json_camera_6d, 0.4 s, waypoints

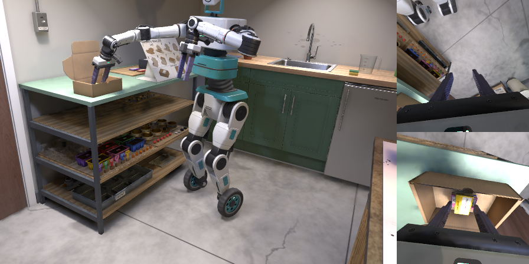R -571 -277 1730, -41 76 51, -47 30 -83, 67. L -79 -273 1511, -26 94 24, 52 34 -78, 60. Base. Camera 1307, 5 -93 -37
{"right": {"position": [-0.571, -0.277, 1.730], "rotation": [0.781, 0.578, -0.236, -0.474, 0.303, -0.827], "gripper": 0.067}, "left": {"position": [-0.079, -0.273, 1.511], "rotation": [0.811, 0.078, 0.579, 0.524, 0.341, -0.780], "gripper": 0.060}, "base": [0.000, 0.000, 0.000]}

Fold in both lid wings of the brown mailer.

{"right": {"position": [-0.570, -0.290, 1.725], "rotation": [0.782, 0.577, -0.236, -0.472, 0.300, -0.829], "gripper": 0.068}, "left": {"position": [-0.080, -0.273, 1.511], "rotation": [0.811, 0.078, 0.579, 0.524, 0.341, -0.780], "gripper": 0.060}, "base": [0.000, 0.000, 0.000]}
